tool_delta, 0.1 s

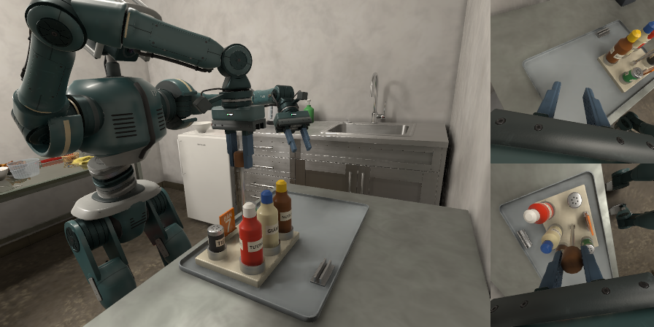R -19 165 602, 1 100 0, -79 1 61, 29. L 161 199 855, 17 74 -65, -97 0 -25, 38. Base. Camera 390, -2 27 96, 100 6 0

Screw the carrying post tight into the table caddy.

R501499499500500500511 L500500500 B500500500
